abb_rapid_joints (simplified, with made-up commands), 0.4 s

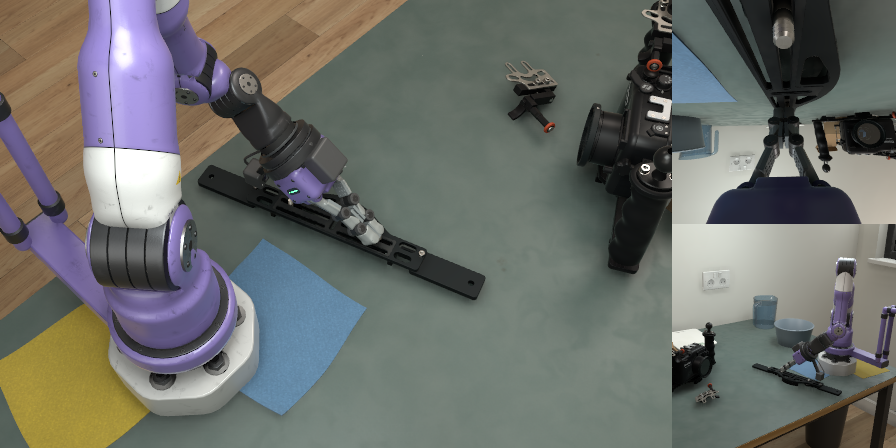R joints -37 26 142 47 24 97, 218 -56 35, 18 -69 -69, 97 26 0, 0. Camera -123 -342 709, 40 39 -83, 67 -74 -2
MoveAbsJ [-37.0,26.5,141.8,46.8,24.0,96.7], v10, fine, tool0;
g_MoveTo 0.0;

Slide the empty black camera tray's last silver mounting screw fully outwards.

MoveAbsJ [-36.4,26.5,142.0,46.9,23.3,96.4], v10, fine, tool0;
